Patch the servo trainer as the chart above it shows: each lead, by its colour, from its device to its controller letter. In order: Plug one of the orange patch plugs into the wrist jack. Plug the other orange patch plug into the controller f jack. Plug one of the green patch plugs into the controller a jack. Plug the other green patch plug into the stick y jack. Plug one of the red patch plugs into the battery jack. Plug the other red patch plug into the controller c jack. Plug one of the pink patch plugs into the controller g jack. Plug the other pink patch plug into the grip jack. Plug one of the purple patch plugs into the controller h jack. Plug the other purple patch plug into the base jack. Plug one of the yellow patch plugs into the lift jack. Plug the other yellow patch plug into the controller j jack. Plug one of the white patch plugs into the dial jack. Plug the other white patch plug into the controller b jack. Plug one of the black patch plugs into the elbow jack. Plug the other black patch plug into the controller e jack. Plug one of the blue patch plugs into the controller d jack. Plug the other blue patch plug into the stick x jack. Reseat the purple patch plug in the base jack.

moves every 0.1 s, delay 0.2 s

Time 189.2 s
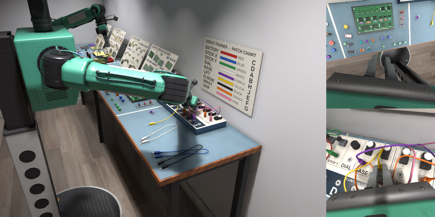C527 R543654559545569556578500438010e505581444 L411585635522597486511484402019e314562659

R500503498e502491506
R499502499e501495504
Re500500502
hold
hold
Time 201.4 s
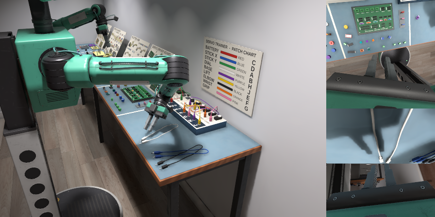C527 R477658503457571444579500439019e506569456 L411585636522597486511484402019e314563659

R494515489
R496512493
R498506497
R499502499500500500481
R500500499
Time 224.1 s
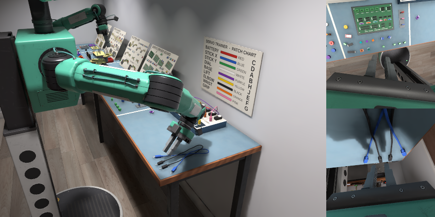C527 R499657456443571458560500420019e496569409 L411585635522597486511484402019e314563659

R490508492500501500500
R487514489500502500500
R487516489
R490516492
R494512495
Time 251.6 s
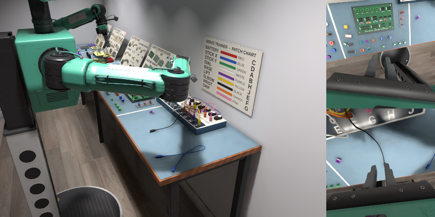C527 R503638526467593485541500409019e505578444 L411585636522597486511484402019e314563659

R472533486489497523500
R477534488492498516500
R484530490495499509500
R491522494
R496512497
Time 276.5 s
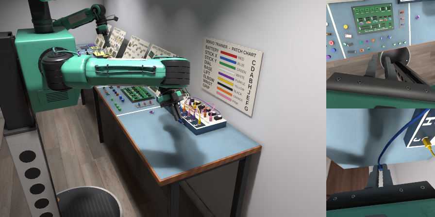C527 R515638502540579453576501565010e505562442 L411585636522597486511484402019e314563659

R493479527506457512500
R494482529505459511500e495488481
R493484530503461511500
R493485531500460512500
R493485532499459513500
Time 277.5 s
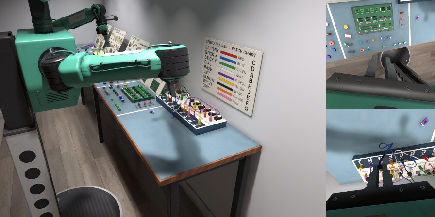C527 R509622535519597512443501582010e504552439 L411585635522597486511484402019e314564659

R495492534490457507500
R496493533489459504500
R497493534489461502500
R500493534489460500500
R502494533488458499500
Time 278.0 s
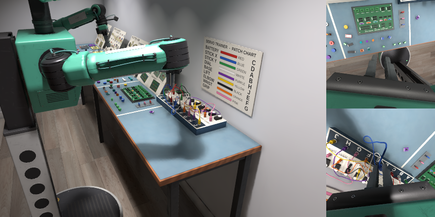C527 R507618553500600500402500521010e505552464 L411585636522597486511484402019e314563659

R505495533489459497500e485494558
R507496533489461495500e482494555
R509496533490460493500
R509498532490457492500
R512498532492456490500
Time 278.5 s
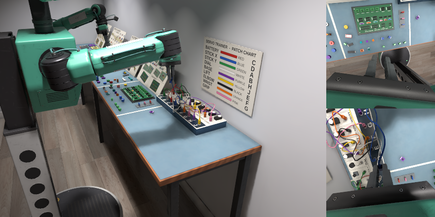C527 R509616572510598482413500452010e497550492 L411585636522597486511484402019e314563659

R513499532493457489500
R513501530495459488500
R513503529497461488500
R512507526499459488500
R509511523500458487500
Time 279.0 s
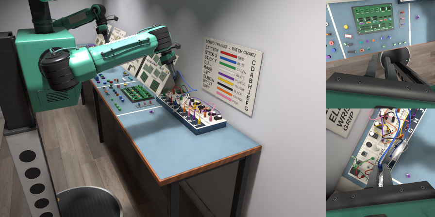C527 R515616589540591487469500405010e490549505 L411585636522597486511484402019e314563659

R508514519502459487500
R506516516503461489500
R504519513505462490500
R502522510506463491500
R501523506506467492500
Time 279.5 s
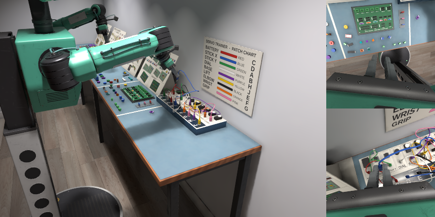C527 R520623601555580523539499408010e494551498 L411585636522597486511484402019e314563659

R500525502506472494500
R498527500505481497500
R497527499503490499500
R497527500502496499500
R497526499
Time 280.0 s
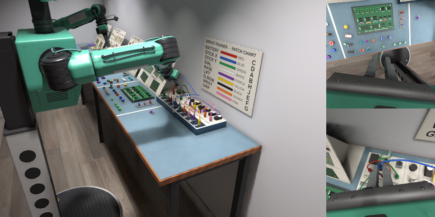C527 R521636604545571554577500436010e499561489 L411585636522597486511484402019e314563659

R498521498
R499514497500500500500
R499507497
hold
R499499499
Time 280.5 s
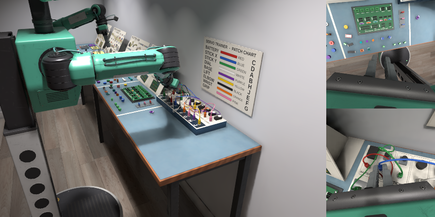C527 R520647604544570555578500438010e499568490 L411585636522597486511484402019e314563659

hold
hold
R500500498
R501501498
R501502498
R500503498
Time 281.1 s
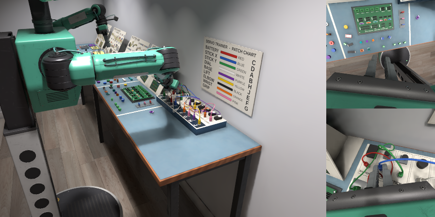C527 R520648604544570555578500438010e499568490 L411585636522597486511484402019e314563659

R499505498
R499507498
R499510499
R498513499
R498514499
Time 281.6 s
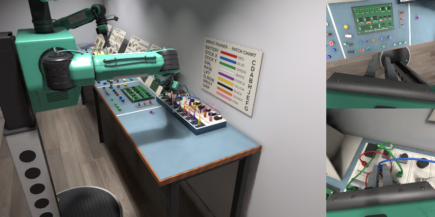C527 R521650603545570556578500438010e499571490 L411585636522597486511484402019e314563659

R499516499
R499513499499499502500
R499512498
R499507498
R499502498
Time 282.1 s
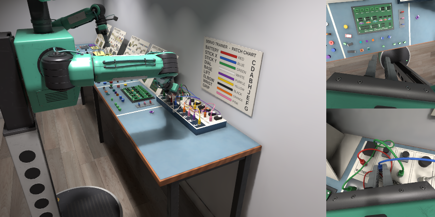C527 R521652603545569557578500438010e499573490 L411585635522597486511484402019e314563659

hold
R498501499
hold
hold
R498501498499500501514
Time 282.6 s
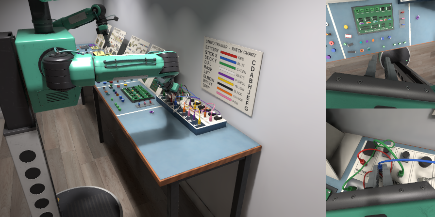C527 R521652604544570556578500438010e499572491 L411585636522597486511484402019e314563659

R499501498499500501509
hold
R499499499500500500500
R498497498
R496490495
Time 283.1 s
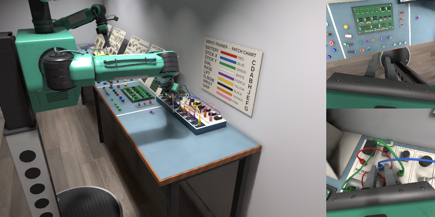C527 R521653603544571555578500438019e499572491 L411585636522597486511484402019e314563659

R494481490
R490471483e505477487
R486465475500501500500e506470481
R481461466499503501500e507469473
R477462457499505501500e507471467
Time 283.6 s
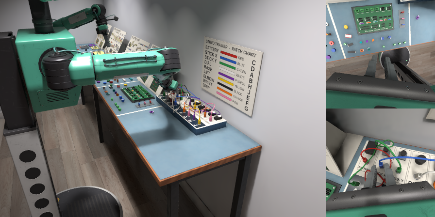C527 R517644599544571555578500438019e501563485 L411585636522597486511484402019e314563659

R474464451498507502500
R472471446498509502500
R471478443497510502500
R471484442497510503540
R470489442497509503540
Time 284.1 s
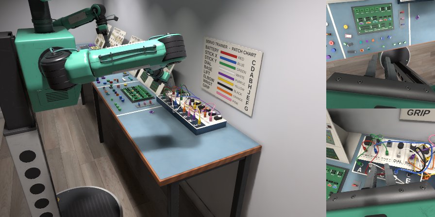C527 R504627575548573549571500429019e504549467 L411585636522597486511484402019e314563659

R471493443498508502540e499490472
R474496449498506502531
R478499457499504501500
R484500468499503501500
R489501478
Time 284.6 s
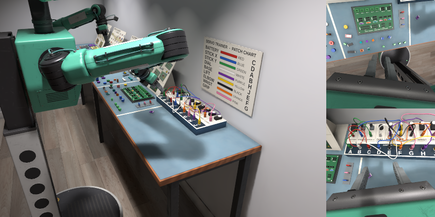C527 R490623548551576540561500421071e504545451 L411585636522597486511484402019e314563659

R494500488
hold
hold
hold
R505499507500501500460
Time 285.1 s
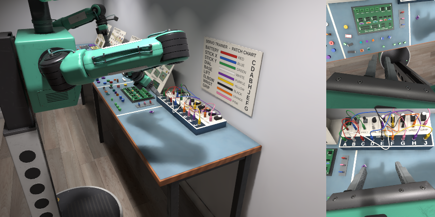C527 R486623541551577538560500420071e504545448 L411585636522597486511484402019e314563659

R512498516500503499460
R520498527501509498460
R526499534501515498474e499503542
R533502540502523497500e497506554
R539506543502529496500
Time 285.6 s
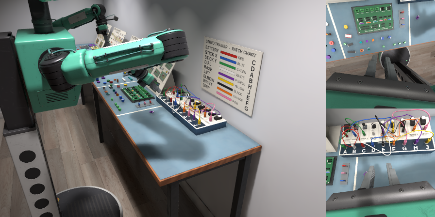C527 R493623551557576532549500413022e504546459 L411585636522597486511484402019e314563659

R544515539502531496500
R547524532501530496500
R547533520501522497500
R545538510501513497500
R540537501
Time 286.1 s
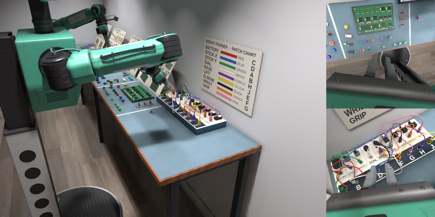C527 R516632570570572501502499400022e500557486 L411585636522597486511484402019e314563659

R533532499
R525524497
R517516498
R509508498500500500500
hold
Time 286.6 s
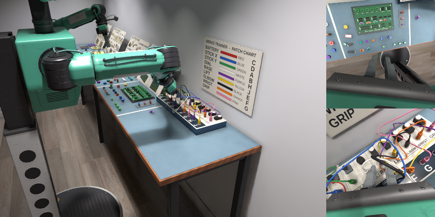C527 R532648570571571498498500400022e500567489 L411585636522597486511484402019e314563659

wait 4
R500499498
hold
hold
hold
R503503498500497500500
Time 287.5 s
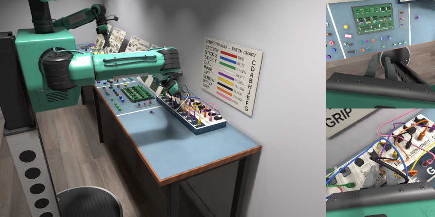C527 R533648570571571498498500400022e500568489 L411585636522597486511484402019e314563659

R507507498500495500500
R509509498500494500500
R508507498500494500500
R505504498
R501501498501499500478
hold
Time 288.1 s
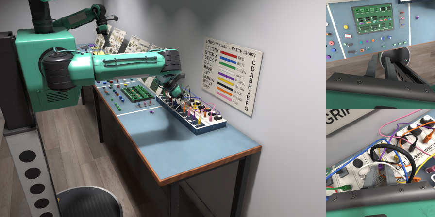C527 R537652570571571504506499400022e501569486 L411585636522597486511484402019e314563659

hold
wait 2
R499497499
R500495499
R500491499
R500487499
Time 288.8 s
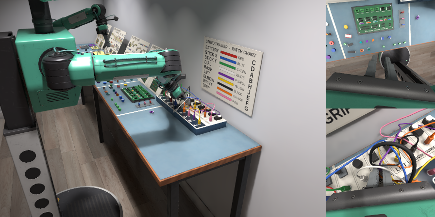C527 R537652570570571504506500400010e501569486 L411585636522597486511484402019e314563659

R500486499
R502489499
R504494501
R507496503
hold
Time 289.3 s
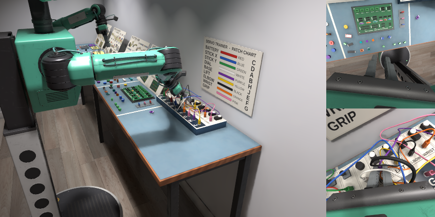C527 R538647570571571504506500400010e501567485 L411585636522597486511484402019e314563659

hold
hold
hold
R500501499
R500504500
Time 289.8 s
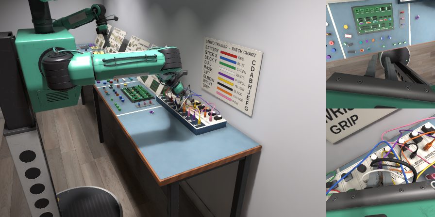C527 R539647571571571504506500400010e501567485 L411585636522597486511484402019e314563659

R500505500
R499503499
R496500497
R492499494
R489499492
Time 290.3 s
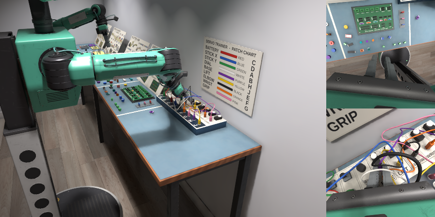C527 R539649571570571504506500400010e501568486 L411585636522597486511484402019e314563659

R486499490
R484499489
R484500489
R490500493
R497499497
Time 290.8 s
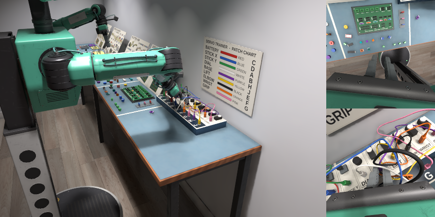C527 R532649567571571505506500400010e502566483 L411585636522597486511484402019e314563659

R505498502
R512497506
R514497508
R513497508
R508497505
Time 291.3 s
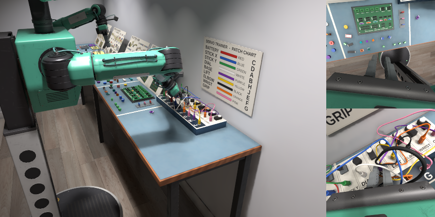C527 R535648568570571504506500400010e502567484 L411585636522597486511484402019e314563659

hold
hold
hold
R503500498
R505501497
R504502497
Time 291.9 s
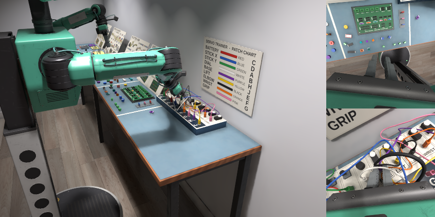C527 R537648570570571505506500400010e501567485 L411585636522597486511484402019e314563659

R501501497
R497500495
R494499491
R492499488
R491499485
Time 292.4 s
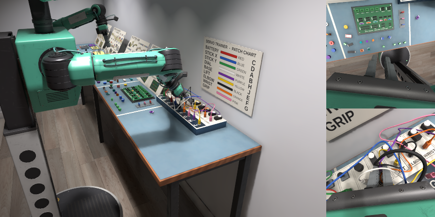C527 R538649569571571505506500400010e502567484 L411585636522597486511484402019e314563659

R489500483
R490499484
R493500488
hold
R501499506
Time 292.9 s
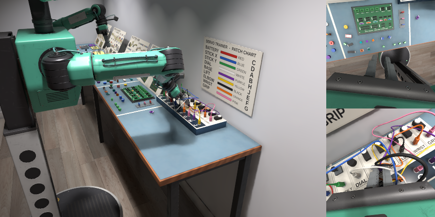C527 R533649562571571505506500400010e503566478 L411585636522597486511484402019e314563659

R505497517
R508496521
R510496518
R507497510
R503498503
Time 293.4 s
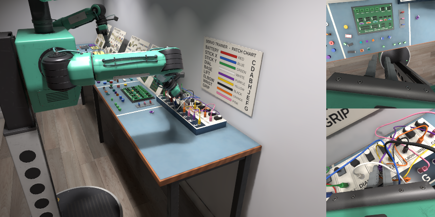C527 R536648568570571504506500400010e501567484 L411585636522597486511484402019e314563659

hold
hold
R499499498
R499500498
R499502498
R499503498
